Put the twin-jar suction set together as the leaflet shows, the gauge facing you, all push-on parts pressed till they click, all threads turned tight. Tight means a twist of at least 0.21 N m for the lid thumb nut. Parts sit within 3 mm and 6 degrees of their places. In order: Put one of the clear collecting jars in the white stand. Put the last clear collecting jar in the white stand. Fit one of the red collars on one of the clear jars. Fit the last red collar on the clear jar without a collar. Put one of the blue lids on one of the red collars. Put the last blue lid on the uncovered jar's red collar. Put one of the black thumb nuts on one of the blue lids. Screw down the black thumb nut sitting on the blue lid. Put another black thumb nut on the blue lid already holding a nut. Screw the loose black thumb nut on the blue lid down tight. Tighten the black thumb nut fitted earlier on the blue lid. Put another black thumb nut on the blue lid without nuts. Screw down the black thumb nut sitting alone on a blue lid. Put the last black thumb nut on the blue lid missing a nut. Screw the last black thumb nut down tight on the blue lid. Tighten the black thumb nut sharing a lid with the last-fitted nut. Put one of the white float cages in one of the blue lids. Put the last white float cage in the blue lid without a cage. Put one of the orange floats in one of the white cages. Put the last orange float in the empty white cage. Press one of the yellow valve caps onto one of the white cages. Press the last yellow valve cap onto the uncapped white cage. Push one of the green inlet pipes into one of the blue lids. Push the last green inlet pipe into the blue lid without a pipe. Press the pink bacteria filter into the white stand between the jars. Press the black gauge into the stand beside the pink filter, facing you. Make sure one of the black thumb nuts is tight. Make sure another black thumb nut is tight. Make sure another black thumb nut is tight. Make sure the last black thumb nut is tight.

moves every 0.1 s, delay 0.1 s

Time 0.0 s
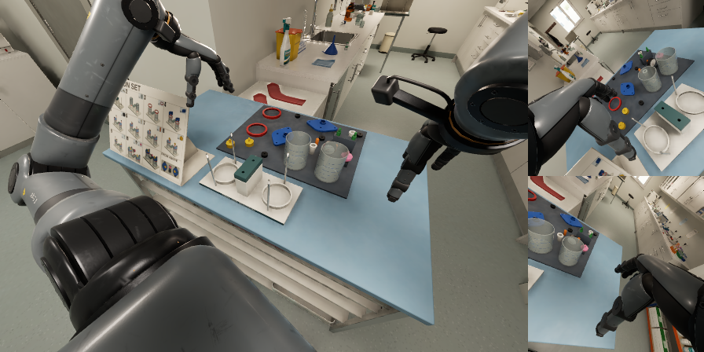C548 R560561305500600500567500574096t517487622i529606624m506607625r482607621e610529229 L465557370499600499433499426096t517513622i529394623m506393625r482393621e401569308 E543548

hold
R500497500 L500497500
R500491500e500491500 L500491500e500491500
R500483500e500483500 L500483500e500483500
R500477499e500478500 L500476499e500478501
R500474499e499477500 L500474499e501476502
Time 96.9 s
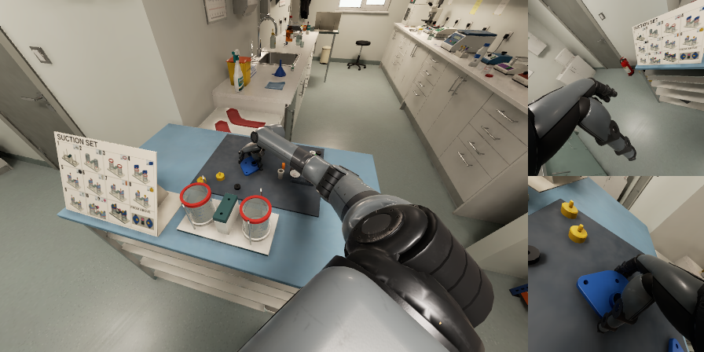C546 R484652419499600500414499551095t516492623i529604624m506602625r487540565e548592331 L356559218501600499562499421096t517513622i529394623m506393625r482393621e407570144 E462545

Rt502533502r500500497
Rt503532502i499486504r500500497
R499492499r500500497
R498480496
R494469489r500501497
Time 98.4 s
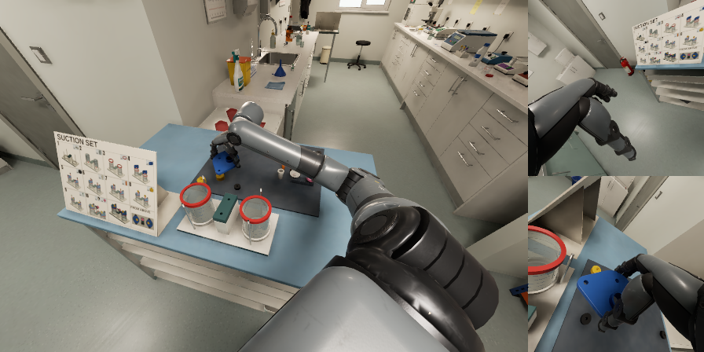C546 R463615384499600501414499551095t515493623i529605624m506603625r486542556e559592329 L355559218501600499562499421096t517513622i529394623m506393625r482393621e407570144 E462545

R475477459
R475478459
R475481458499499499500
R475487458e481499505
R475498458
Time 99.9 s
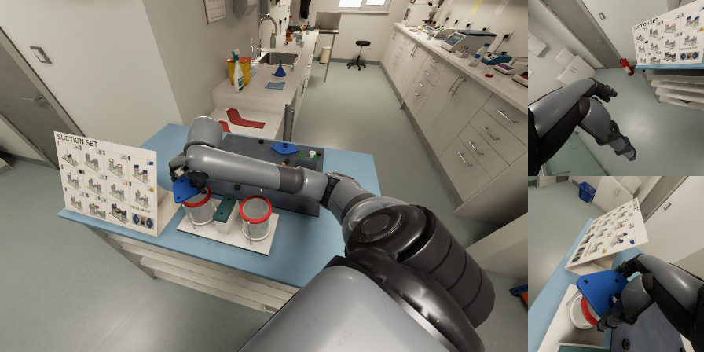C546 R443610350499600499414500551094t517492623i529604624m506603625r486543556e547595329 L356559218501600499562499421096t517513622i529394623m506393625r482393621e407570144 E462545

R502505500
R501505500499500501500
R500505500
R500505500t501532502
R500505500
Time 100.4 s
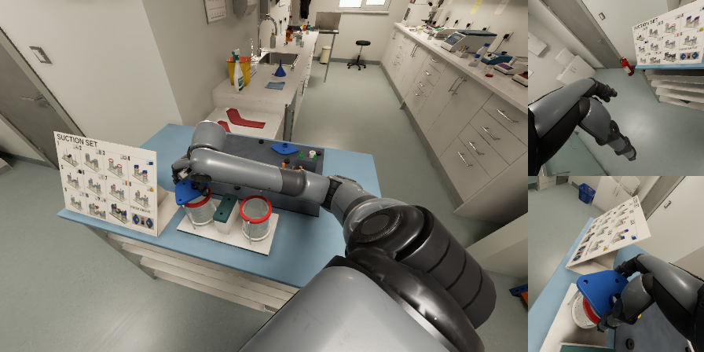C546 R443613350498600497414500551094t517492623i529604624m506603625r486543556e549597328 L356559218501600499562499421096t517513622i529394623m506393625r482393621e407570144 E462545

R501505500
R501505500
R500505500
R500505500
R500505499
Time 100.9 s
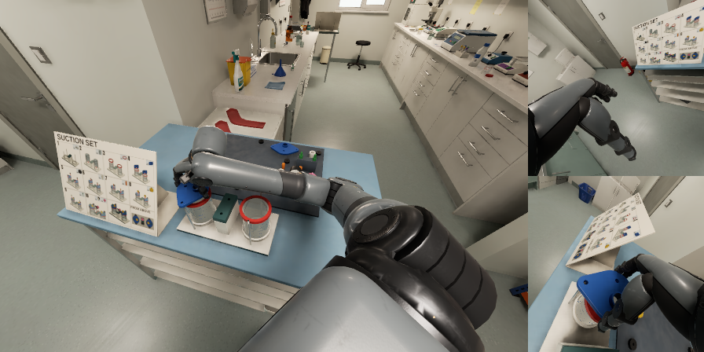C546 R443616350498600497414500551094t516492623i529604624m506603625r486543556e549598327 L356559218501600499562499421096t517513622i529394623m506393625r482393621e407570144 E462545

R500504499
R500504500
R500505500
R500506500
R500499500
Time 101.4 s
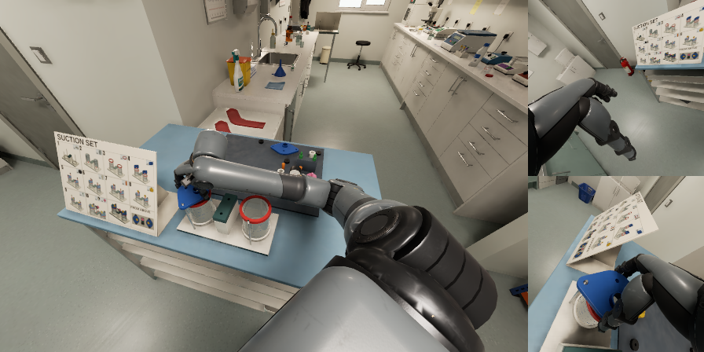C546 R443618350498600498414499551095t516492623i529604624m506603625r486543556e550599327 L355559218501600499562499421096t517513622i529394623m506393625r482393621e407570145 E462545

hold
R500497500
hold
hold
hold
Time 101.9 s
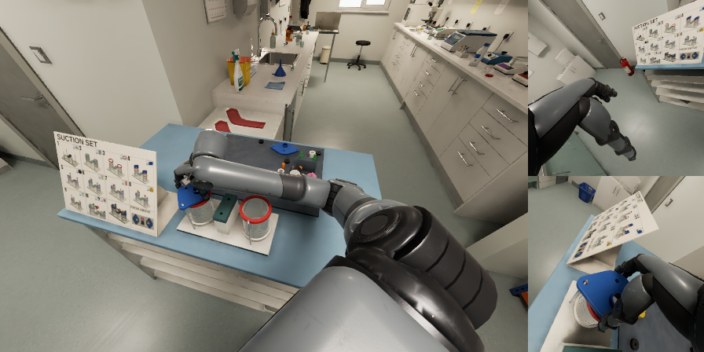C546 R443618350498600497414500551094t516492623i529604624m506603625r486543556e550599326 L355559218501600499562499421096t517513622i529394623m506393625r482393621e407570144 E462545

hold
R499499500
R499499500499500501500t503532502
R499501499
R499504499500499500500
R499505499
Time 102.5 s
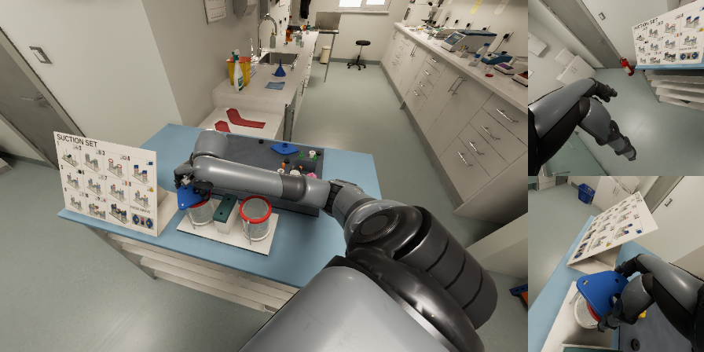C546 R443618349497600497414499552094t516492623i529604624m506603625r486543556e549599326 L355558218501600499562499421096t517513622i529394623m506393625r482393621e407570144 E462545

R499504499
R499504499
R499505499
R499505499
R499505499
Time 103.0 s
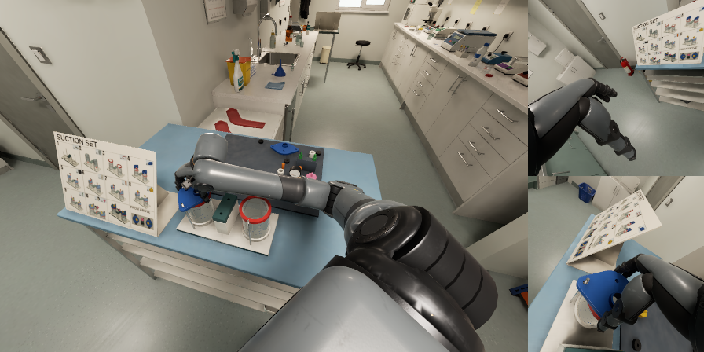C546 R442620350498600497414499551094t517492623i529604624m506603625r486543556e550599326 L355559218501600499562499421096t517513622i529394623m506393625r482393621e407570144 E462545

R500499499
hold
R499500500
hold
hold
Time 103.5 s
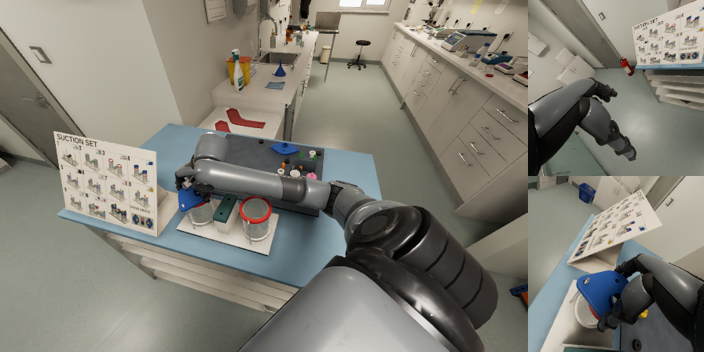C546 R443620349498600497414500551094t517492623i529604624m506603625r486543556e550599325 L356559218501600499562499421096t517513622i529394623m506393625r482393621e407570144 E462545

hold
Rt501518502i500493502m500492500
R499500499t500502500i500499500m500499500
Rt500499500i500501500m500501500
R499500499t500499500i500501499m500502500
R499500499500500500500t500499500m500502500
Rt500499500m500502500
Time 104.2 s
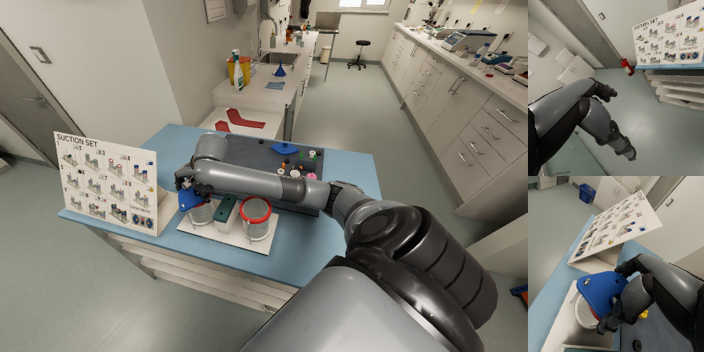C546 R442620349497600497414499551096t516489622i529604624m506604625r486543556e550599326 L356559218501600499562499421096t517513622i529394623m506393625r482393621e407570144 E462545

Rt501499500m500502500
Ri500503499
hold
Ri500503499
hold
Rt500499500r500498504
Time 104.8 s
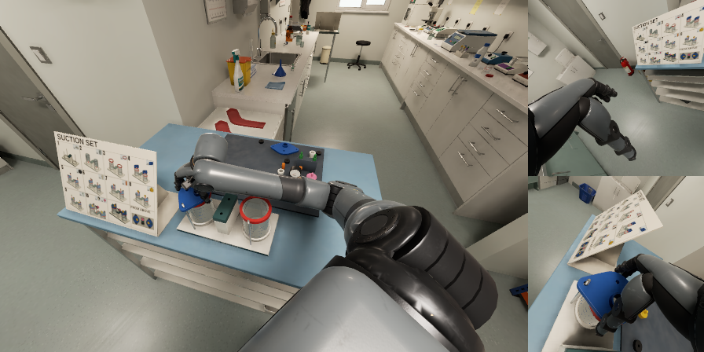C546 R442620349498600497414499551096t517487622i529606624m506606625r486543556e550600326 L356559218501600499562499421096t517513622i529394623m506393625r482393621e407570144 E462545

Rr500497506
Rr500498507
Rr500499506
Rt500501500m500501500r500500504
hold
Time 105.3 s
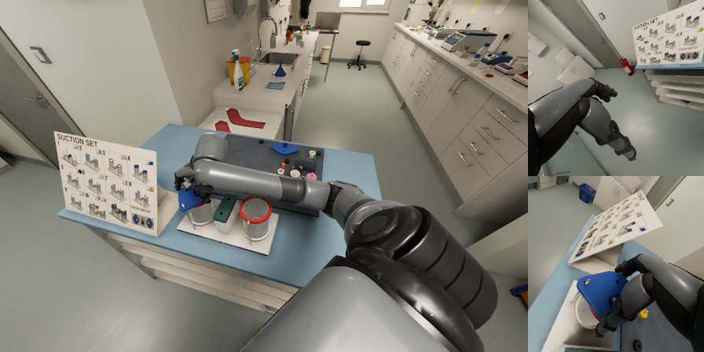C546 R442620349498600497414499551096t517486622i529607623m506606625r487540565e550600326 L356559218501600499562499421096t517513622i529394623m506393625r482393621e407570144 E462545

R500499500r500500501
R501492501r500500501
R502479501500501500500
R512473505500504500500
R529478513500509500500
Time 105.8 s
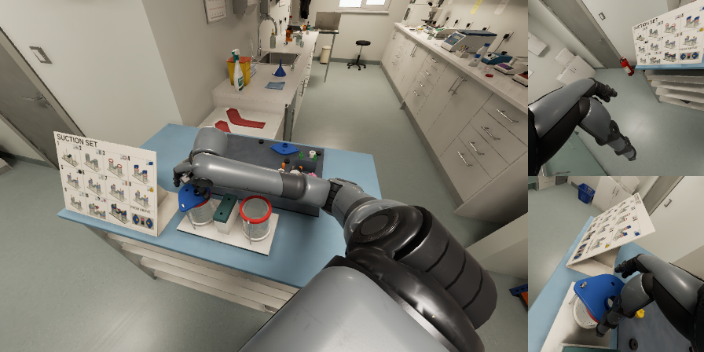C546 R443614350497600497415499552096t517487622i529607623m506607625r487540567e549598327 L356559218501600499562499421096t517513622i529394623m506393625r482393621e407570144 E462545

R544487519500512500500
R551494522500513499500
R552498523500513499500
R551501523500513499500
R550503522500513499500
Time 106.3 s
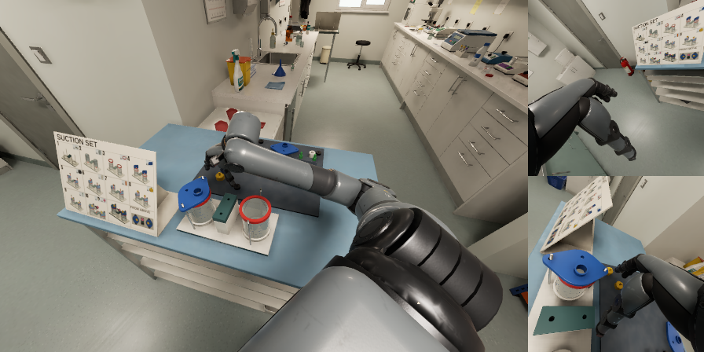C546 R468609361497600498429499570096t517487622i529607623m506607625r487540567e565596323 L355558218501600499562499421096t517513622i529394623m506393625r482393621e407570144 E462545

R550504522500514499500
R551505523500514499500
R551505523500513499500
R551506523500513499500
R551507523500514499500
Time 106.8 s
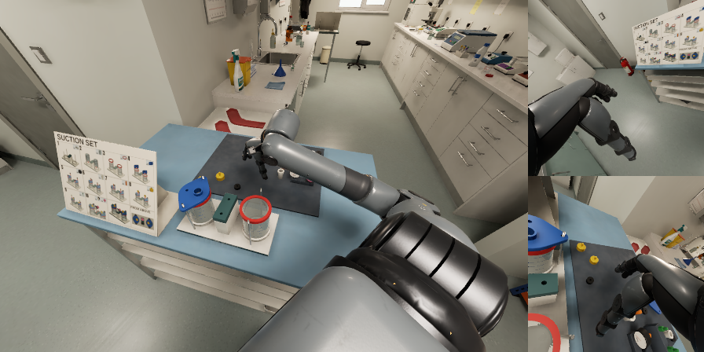C546 R495611373497600498448500586096t517487622i529607623m506607625r487540567e583594312 L355559218501600499562499421096t517513622i529394623m506393625r482393621e407570144 E462545

R551507523501514499500
R550507522501513499500
R550507522500513499500
R551508523500514499500
R550508522500514499500
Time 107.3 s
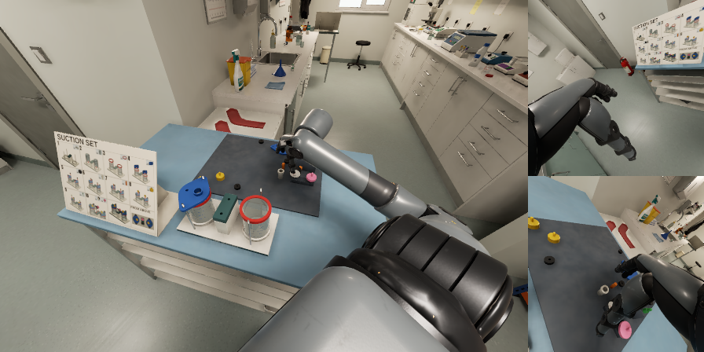C546 R523615386498600499472500596096t517487622i529607623m506607625r487540567e592594302 L355559218501600499562499421096t517513622i529394623m506393625r482393621e407570144 E462545

R550508522500513499500
R550508522500513499500
R550509522500513499500
R550509522500514499500e504497498
R550509523501514499500e503496500
